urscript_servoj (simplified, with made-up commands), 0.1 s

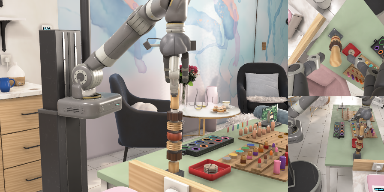R joints -6 47 -68 65 6 113 163, 625 -291 342, 0 1 -100, -33 95 1, 58, tips 0 -42 176, 30 124 158, 0 40 178, -30 124 158. Torso joints 698. Base. Camera 1032 -1301 501, -45 88 -17, 89 46 0
servoj([-0.1065, 0.8242, -1.1834, 1.1340, 0.1104, 1.9670, 2.8452])
rq_move(158)
set_thumb([0.000, -0.042, 0.176])
set_index([0.030, 0.124, 0.158])
set_middle([0.000, 0.040, 0.178])
set_ring([-0.030, 0.124, 0.158])
set_torso([0.698])
set_base([0.000, 0.000, 0.0000])

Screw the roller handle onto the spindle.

servoj([-0.0960, 0.8168, -1.1806, 1.1072, 0.0873, 1.9988, 2.8379])
rq_move(155)
set_index([0.030, 0.125, 0.157])
set_ring([-0.030, 0.125, 0.157])
set_base([0.000, 0.000, 0.0001])
